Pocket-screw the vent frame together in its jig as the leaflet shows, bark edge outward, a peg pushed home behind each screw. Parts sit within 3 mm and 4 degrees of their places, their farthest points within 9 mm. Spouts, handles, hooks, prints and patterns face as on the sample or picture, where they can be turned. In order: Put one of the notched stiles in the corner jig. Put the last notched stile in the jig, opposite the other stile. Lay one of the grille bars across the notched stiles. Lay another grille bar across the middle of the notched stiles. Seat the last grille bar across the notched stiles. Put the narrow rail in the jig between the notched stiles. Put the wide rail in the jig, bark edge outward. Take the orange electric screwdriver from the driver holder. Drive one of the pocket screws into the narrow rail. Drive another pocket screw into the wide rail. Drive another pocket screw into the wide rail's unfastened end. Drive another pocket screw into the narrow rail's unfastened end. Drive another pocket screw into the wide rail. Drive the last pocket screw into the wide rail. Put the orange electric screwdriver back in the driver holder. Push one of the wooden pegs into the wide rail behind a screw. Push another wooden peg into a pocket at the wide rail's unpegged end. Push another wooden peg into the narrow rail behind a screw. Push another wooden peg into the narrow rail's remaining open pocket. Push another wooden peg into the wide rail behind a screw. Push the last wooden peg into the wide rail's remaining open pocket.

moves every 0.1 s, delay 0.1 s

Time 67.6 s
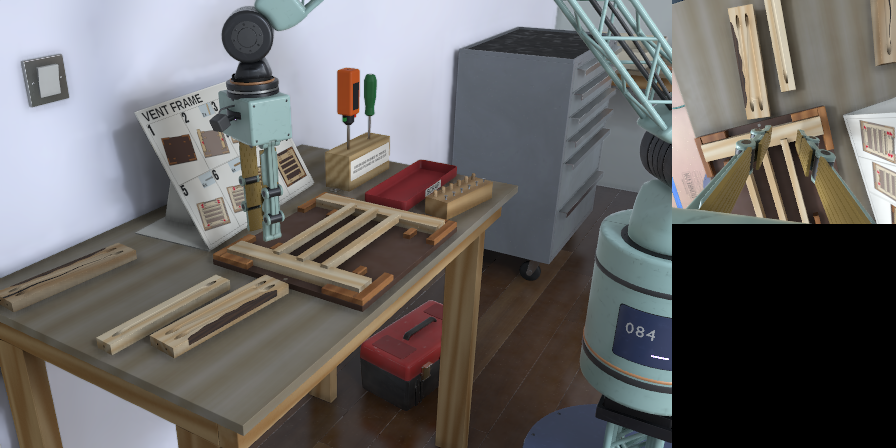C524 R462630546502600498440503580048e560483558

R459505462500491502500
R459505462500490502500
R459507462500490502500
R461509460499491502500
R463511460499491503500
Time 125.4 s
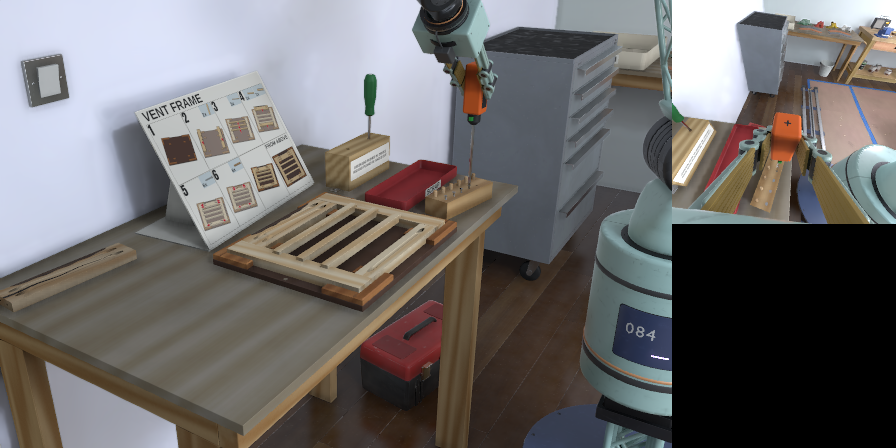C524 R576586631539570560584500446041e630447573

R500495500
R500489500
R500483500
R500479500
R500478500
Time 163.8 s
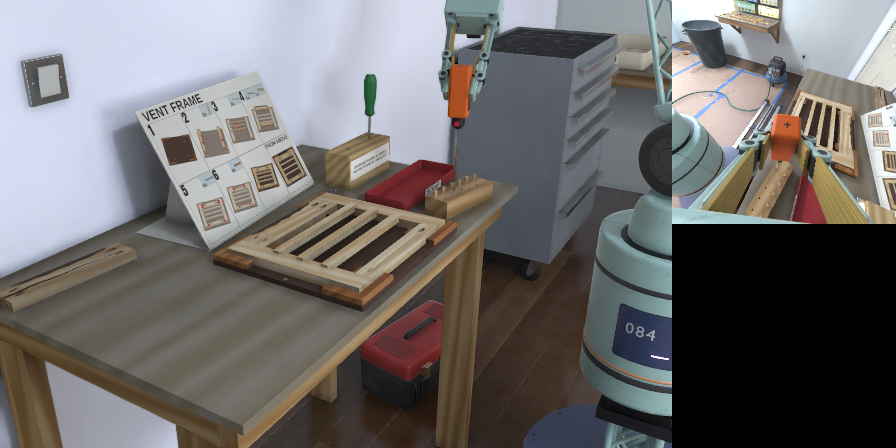C524 R566585622478570432405500531041e639450607

R500502500
hold
hold
hold
hold
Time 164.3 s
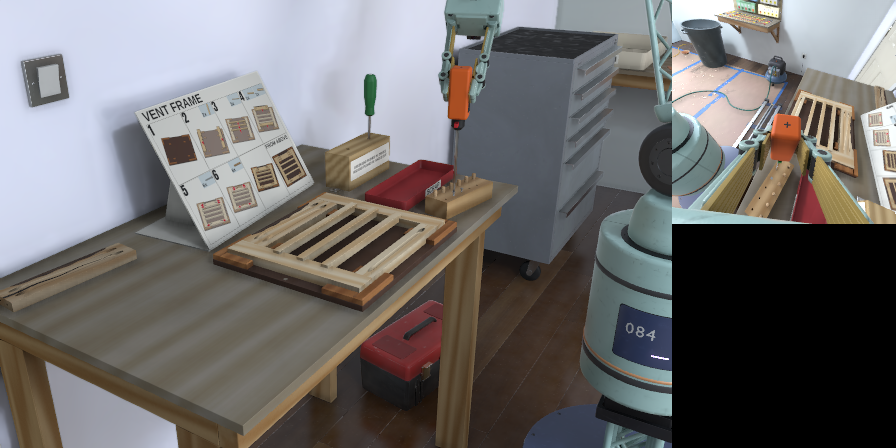C524 R566585622478570432405500531041e639450608

hold
R500495500
R500489500
R500483499
R500479500500500500500
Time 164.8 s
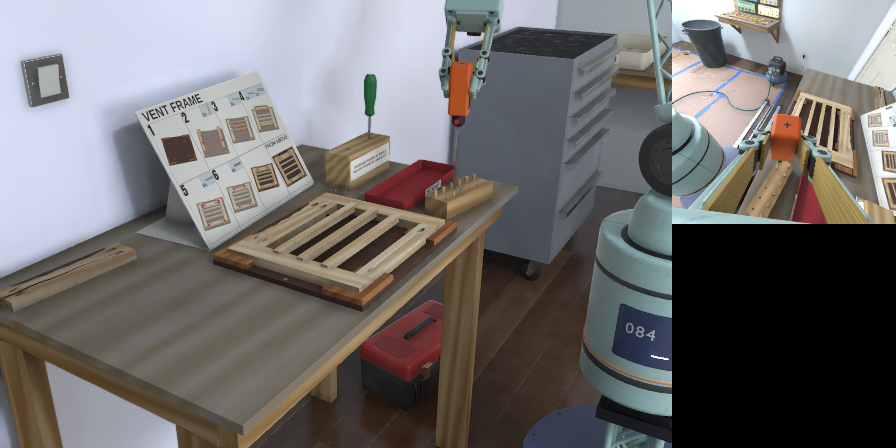C524 R566582622478570433405500531041e640449605

R500478500
R500480500
R500487500
hold
R499499500
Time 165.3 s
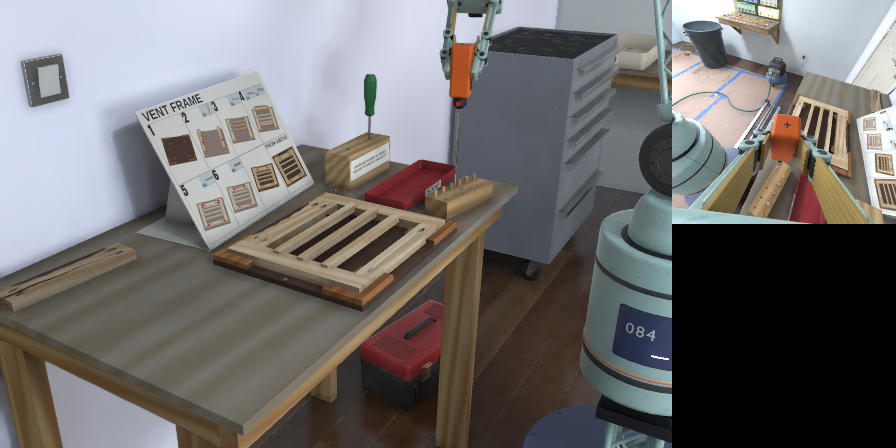C524 R566574622478570432405500531041e643448601

hold
R500499500
hold
R499499499
R489497492503500497500
R479496485507500494500
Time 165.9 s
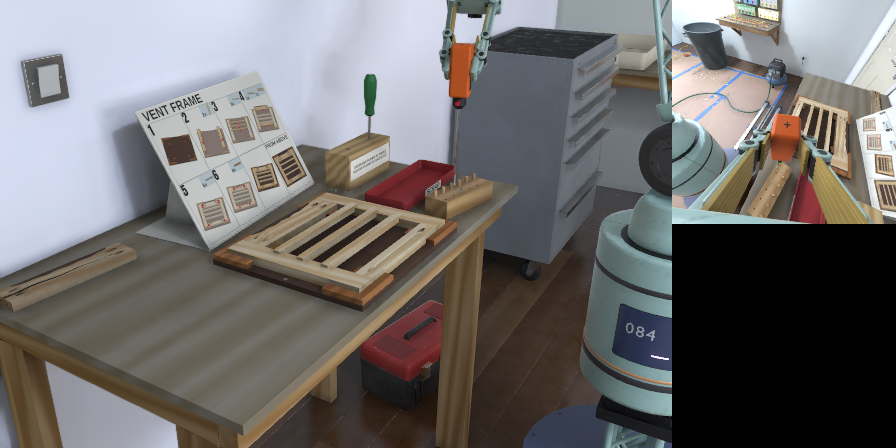C524 R565574621478571432405500531041e643448600

R471497478510500493500
R468498476510501494500
R467499475509502495500
R466500475509502496500
R465501474509502497500
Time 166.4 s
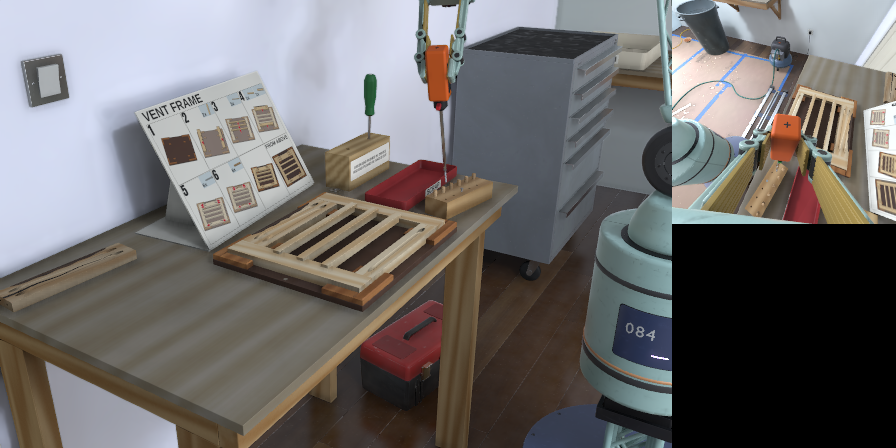C524 R549573609491584447405509531041e639447590

R464503474509502497500
R464505474509502497500
R462508475509502497500
R460511475510501497500
R459516476511501496500
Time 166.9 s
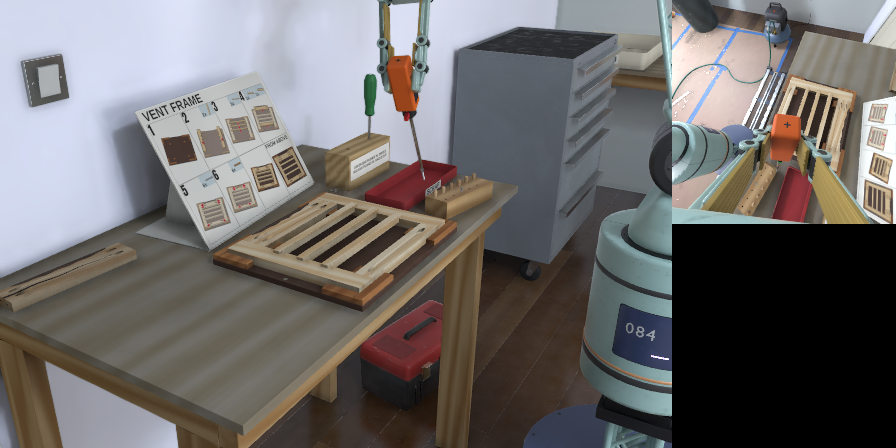C524 R529576595499594465407512535041e627448585

R458520477511501496500
R458523478511501497500
R460525478511502497500
R460524478511502496500
R457522479510502495500
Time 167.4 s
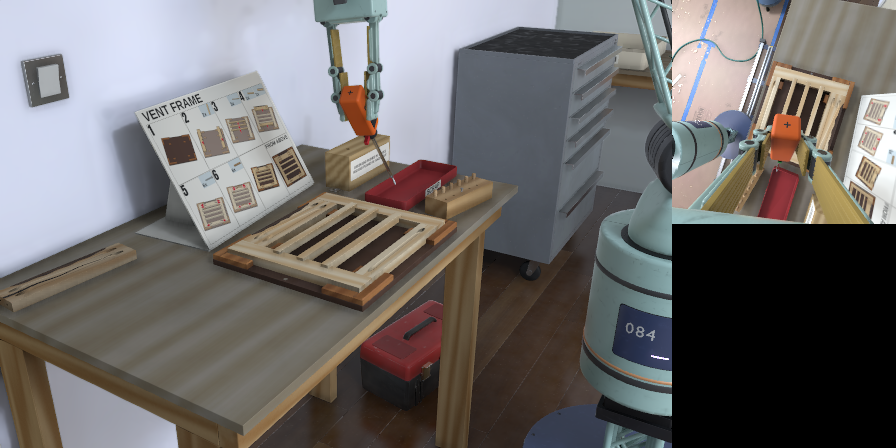C524 R507588583509599487409514539041e602456578

R456521480510501494500
R456521481509501495500
R456522480510501496500
R457523480510501497500
R459525478511501497500
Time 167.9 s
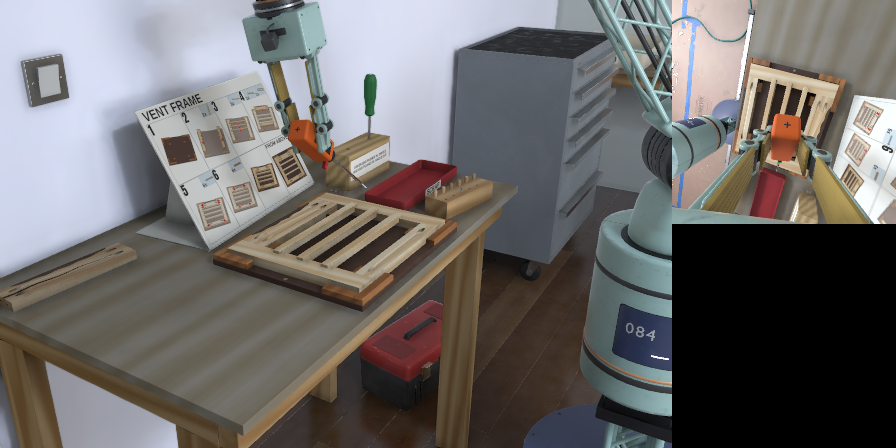C524 R480601571522597508412516545041e571474567

R461526477512502497500
R462527475512502498500
R464528475512502499500
R467529474513502501500
R469531472514501501500
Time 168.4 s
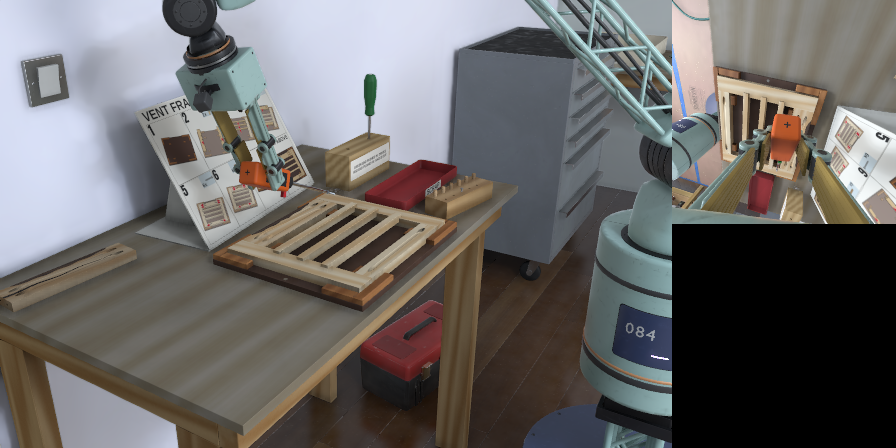C524 R462614559528592526415512551041e547498551

R474529475513501501500
R480528481511501502500
R492519493506500502500
R502510505502500502500
R508504514
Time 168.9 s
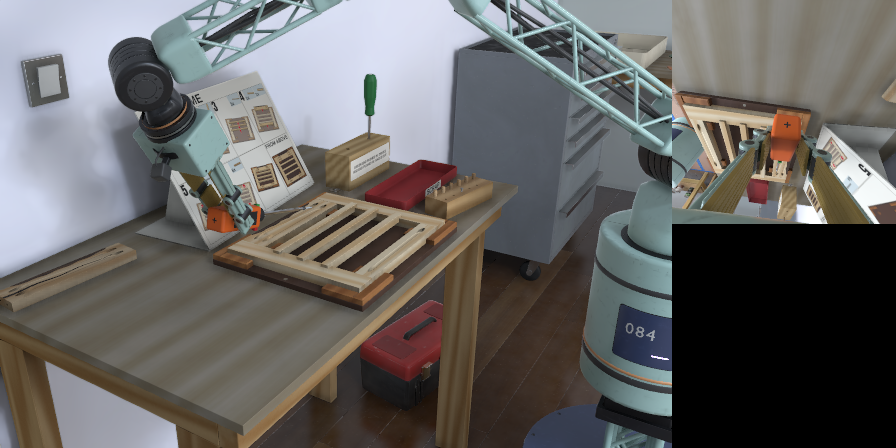C524 R453629550528586543416500554041e537513539

R509502515
R506502511
R503500505
R501499501501500499500
hold
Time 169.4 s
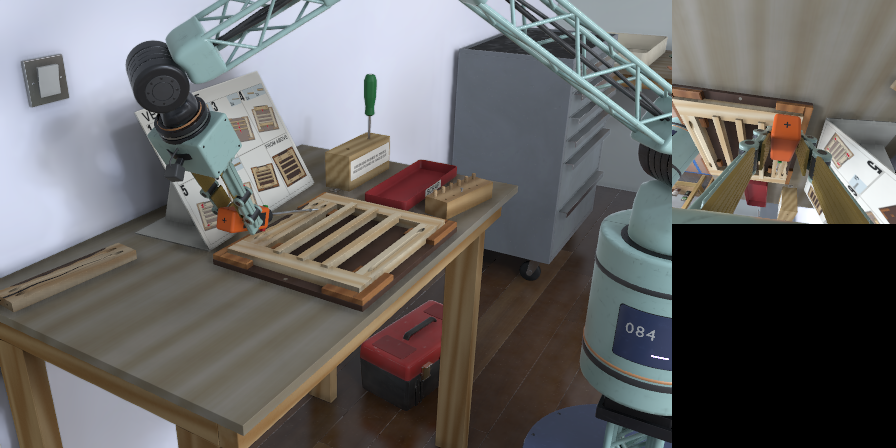C524 R455630555527587541416500554041e539510543

hold
hold
hold
R504501506
R508504512
R509505515
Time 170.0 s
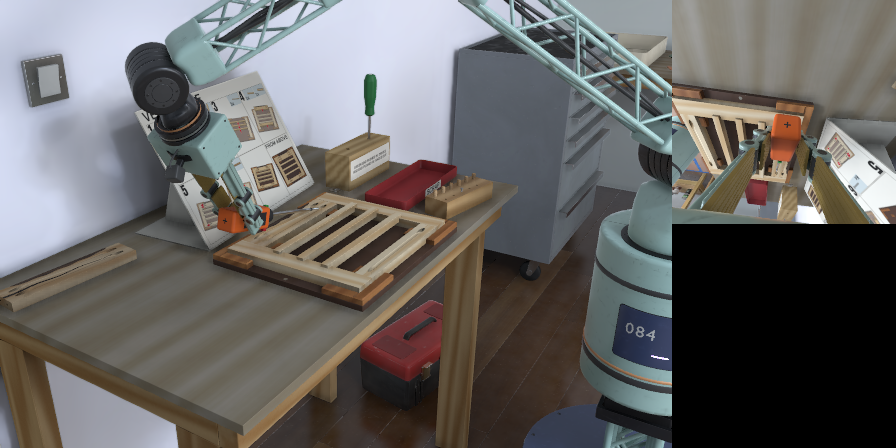C524 R457630557527586542416500554041e539508544

R509504514
R507502512
R506502509
R505501508
R505501507
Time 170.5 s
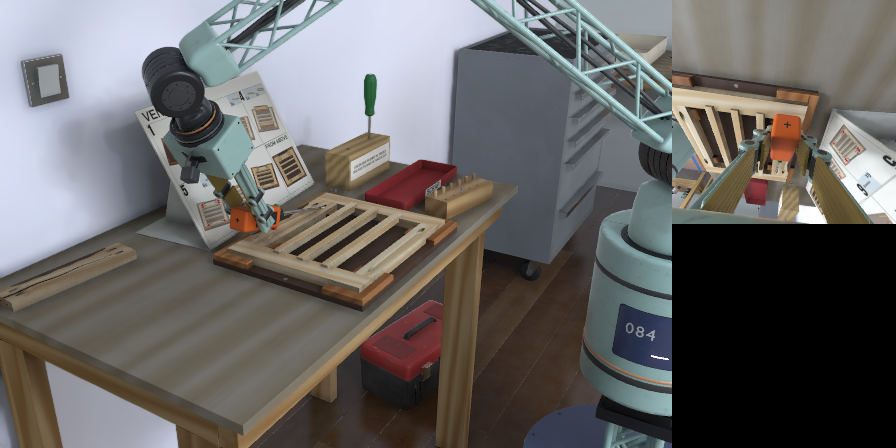C524 R461633563527586542416500554041e541505547

R504501507
R505501507
R504501506500500499500
R504501506
R503502506501501499500
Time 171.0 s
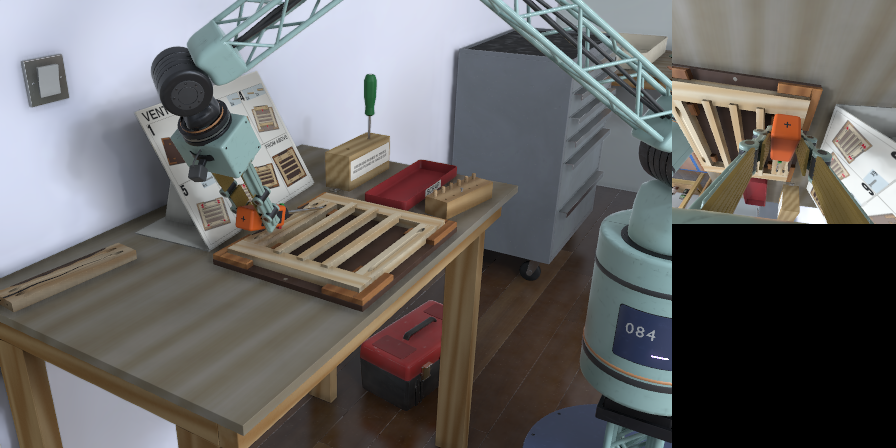C524 R462633566527587542416500554041e542504548

hold
R504502506
R504502506
hold
R504503507
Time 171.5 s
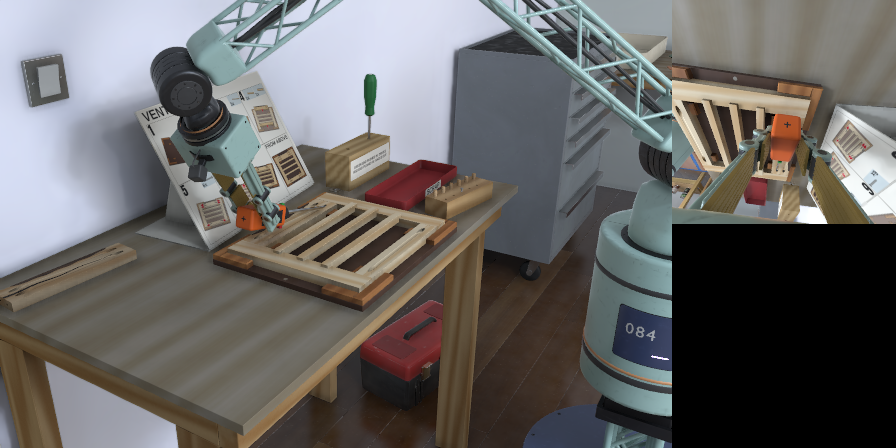C524 R462633566527587542416500554041e542504548

hold
hold
R504502507
R505502507
hold
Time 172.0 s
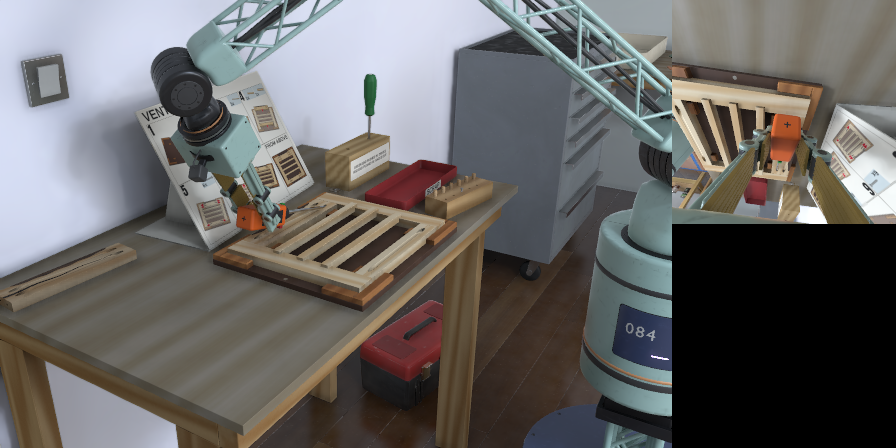C524 R463633566528587542416501554041e542504549

R504503507
hold
R504503507
hold
R505502507
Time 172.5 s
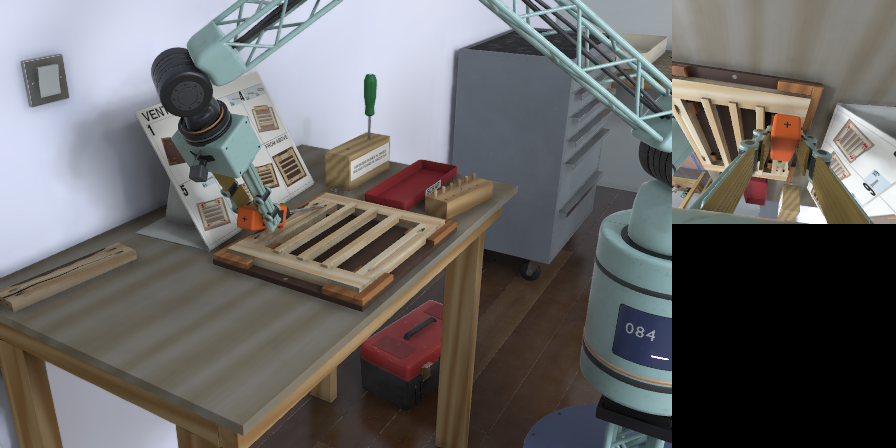C524 R463634567528586542416501554041e542504549

hold
R504502508
hold
R504503508
hold
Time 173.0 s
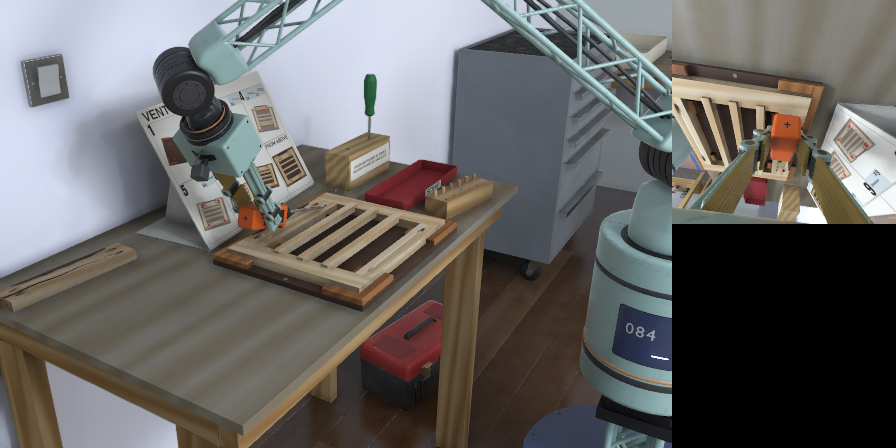C524 R463634567528587542416501554041e542504549

hold
hold
R504503508
hold
R505503508
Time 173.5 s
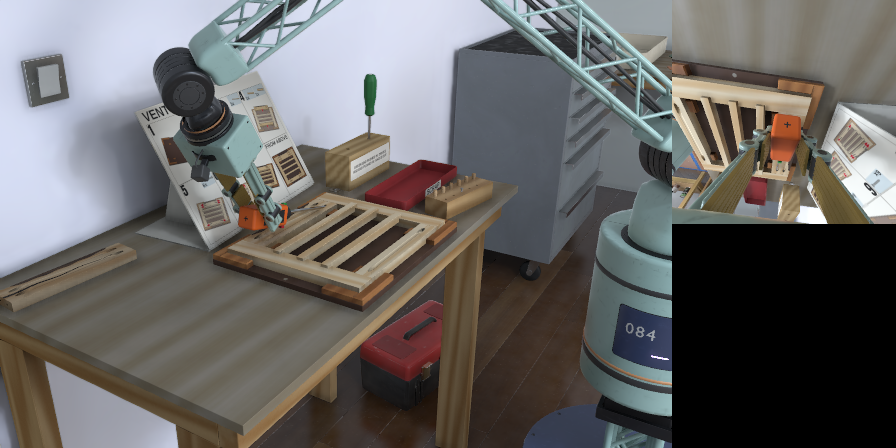C524 R463634567528586542416501554041e542504549

hold
hold
R505503509
hold
R505503509
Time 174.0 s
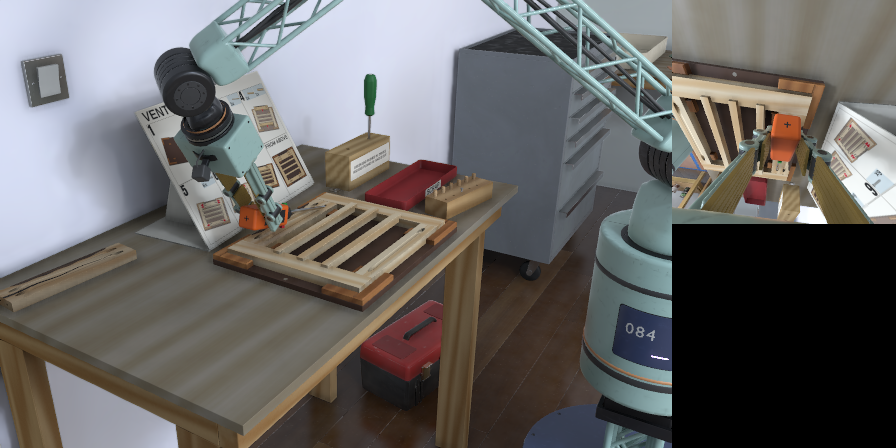C524 R464634568528587542416501554041e542503549

hold
hold
hold
hold
hold
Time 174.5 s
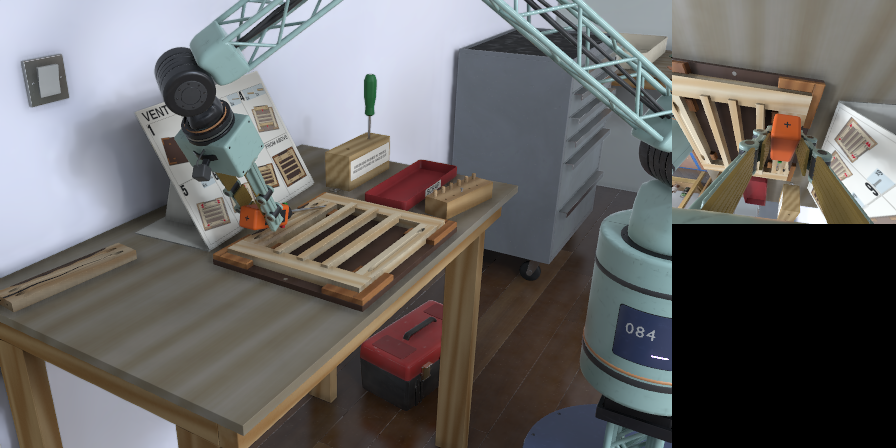C524 R464634568528587542416502554041e542503550

hold
R501501503
R498498498
R494495490501501501500
R490492483
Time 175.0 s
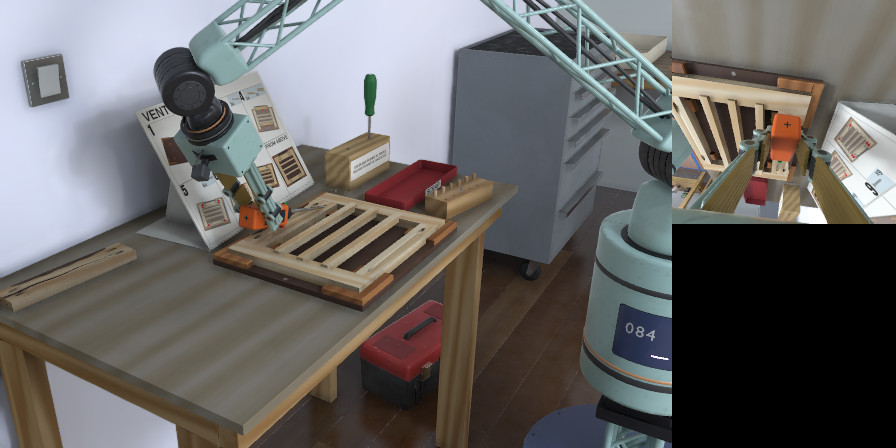C524 R463634568528587541416501555041e542504549

R487491478
R487490479501501501500
R497486490503506505500
R510483505505512508500
R518483514506514510500
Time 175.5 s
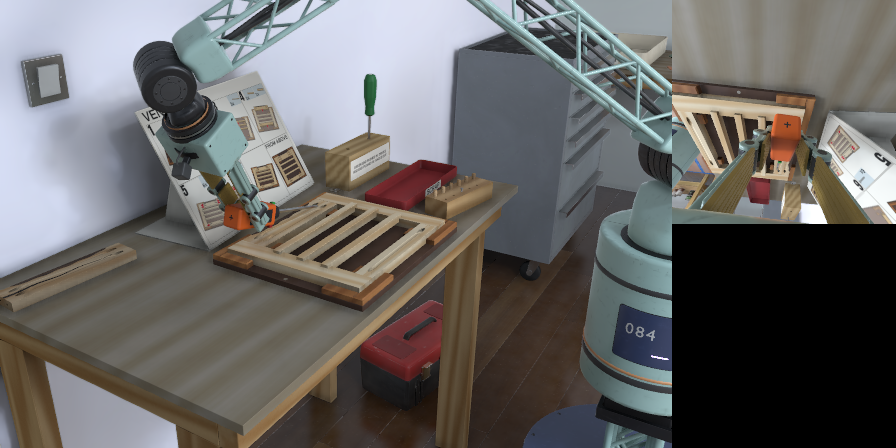C524 R460627560526586543422492562041e543504545

R520484517506515510500
R522484517506515509500
R523485517506515509500
R525486517506515510500
R526486518506515510500
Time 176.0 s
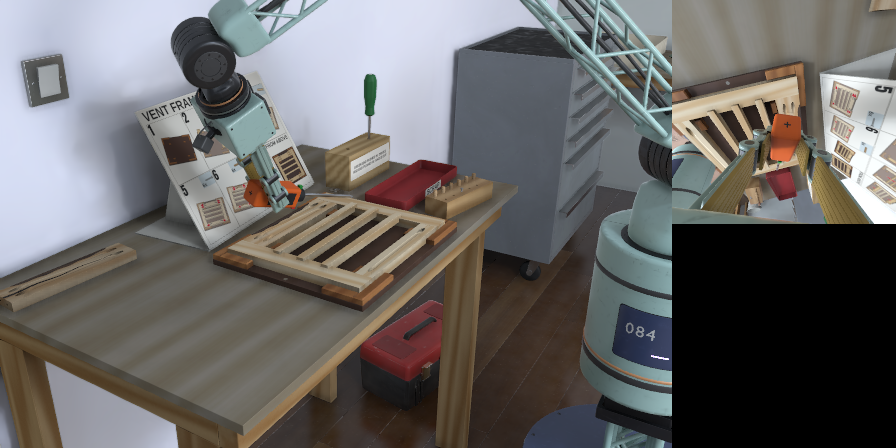C524 R471620568521586546443473578041e556489549

R527486518506515509500
R527487517505515509500
R529489516505516509500
R531488517505515510500
R531489517505515510500
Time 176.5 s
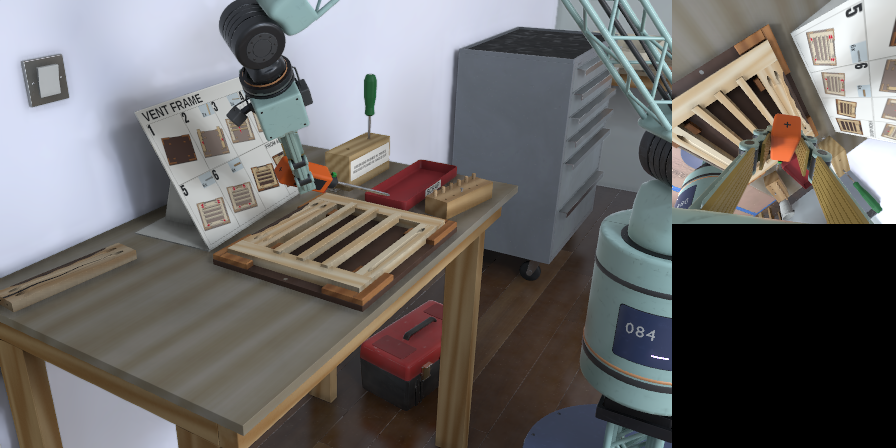C524 R486614578517586548474456586041e571475554

R532488516504516510500
R531488516504516509500
R532486516505515509500
R530486516506515509500
R529485517506515509500
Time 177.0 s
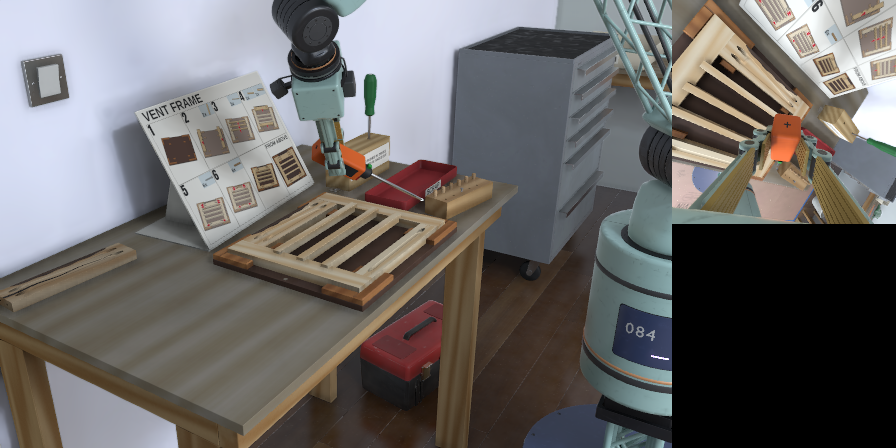C524 R503608587513585551509447585041e587464558

R527485518506516508500
R526484517505516508500
R524484517505516509500
R524483517505516509500
R524484517505516508500
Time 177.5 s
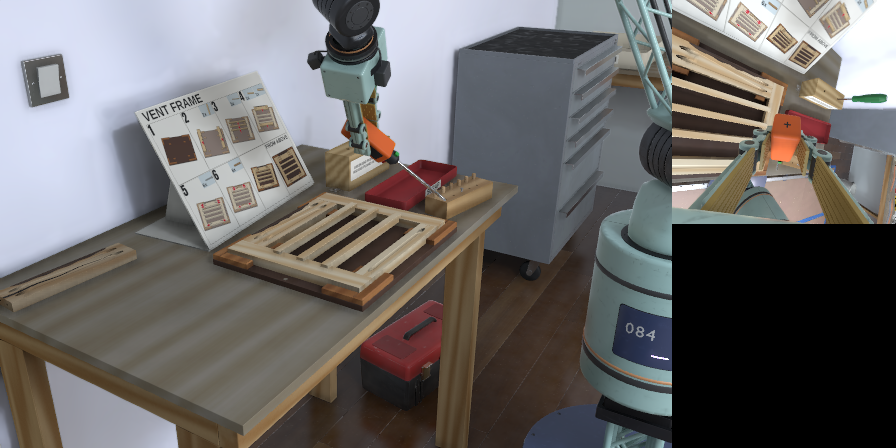C524 R518601597512582555543445572041e601457562

R523484516506516508500
R523483516506516509500
R524483516506516509500
R525484516505516509500
R524485515505515509500
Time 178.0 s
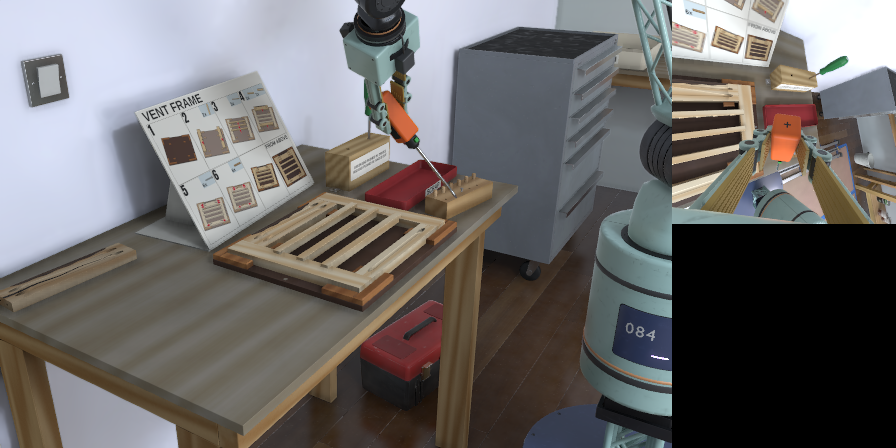C524 R531592606514580559571451550041e614452565

R525485515505515509500
R524485514506516509500
R525485514506516509500
R525486514506515509500
R526487514506515509500
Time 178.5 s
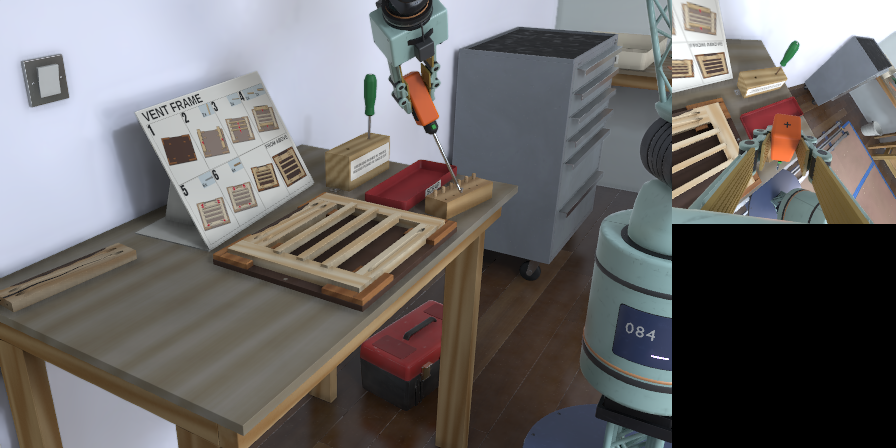C524 R545585614516577562590463522041e626448567

R525487513506515510500
R526487512506515510500
R526488512506515510500
R526490512505515510500
R526491512505515509500
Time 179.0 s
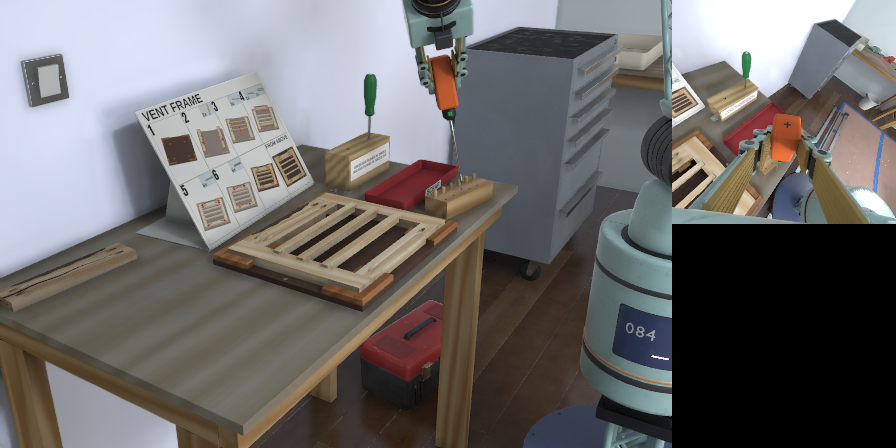C524 R559578621518574565598482493041e640445569

R525493511506515509500
R522495509506513509500
R516501506504509506500
R510508503502505503500
R503513501
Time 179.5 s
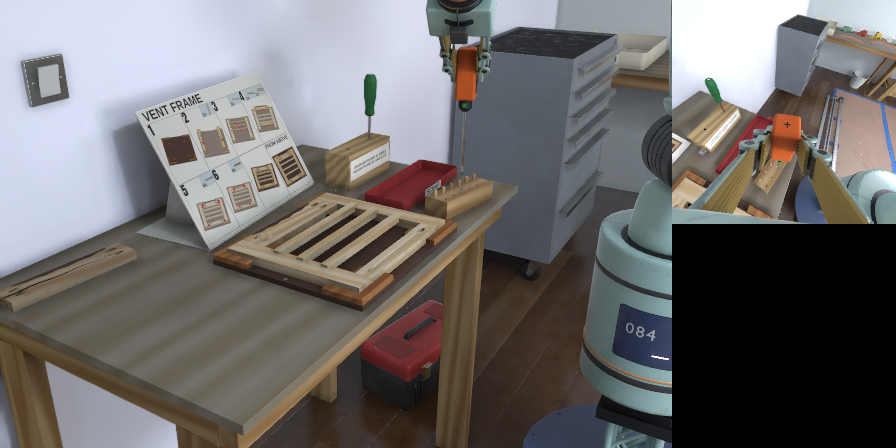C524 R570577626520572567596500471041e646444570

R501514500
R500509500
R500503500
hold
hold
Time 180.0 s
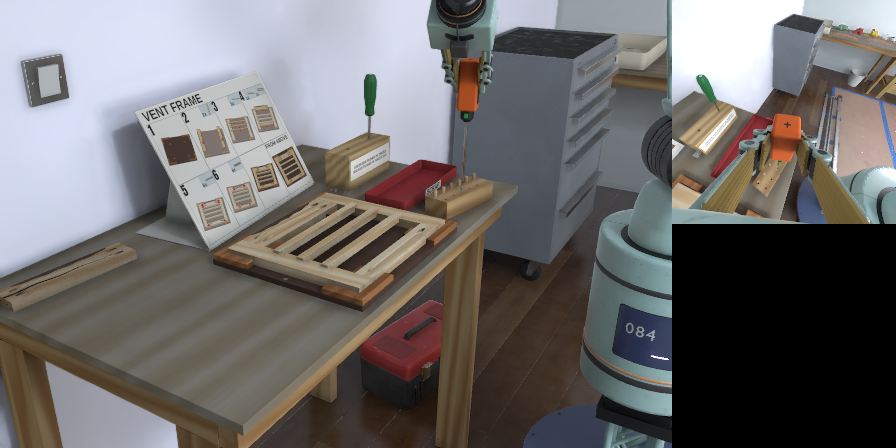C524 R571582626521571567595500470041e642445570

R500499499
hold
hold
hold
R500502500
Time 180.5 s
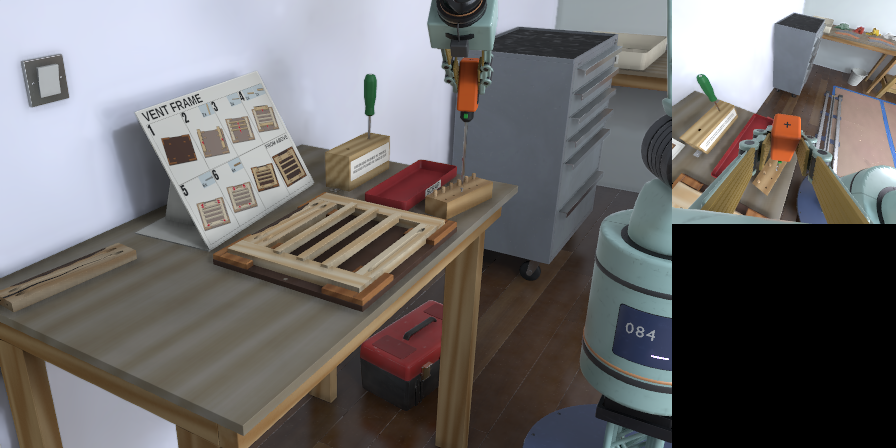C524 R571582626521572567595500470041e642445570

R499505500
R499506499
R500504499
R500503500
R500504500
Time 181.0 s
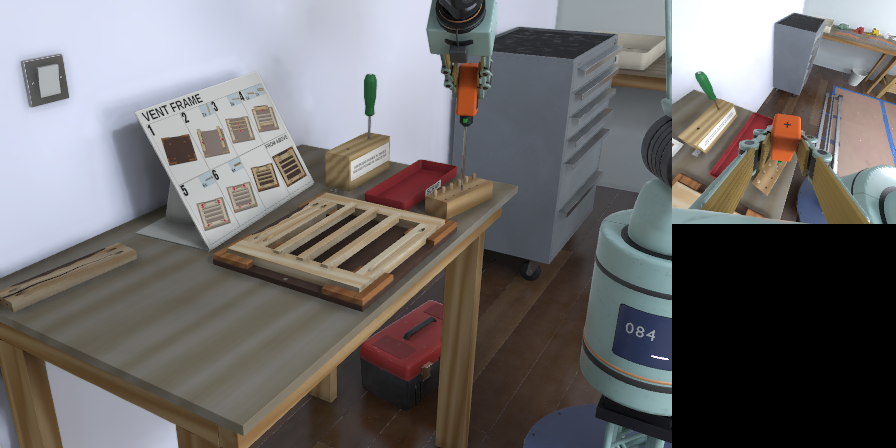C524 R571585626521571567595500470041e640445570

hold
hold
hold
hold
hold
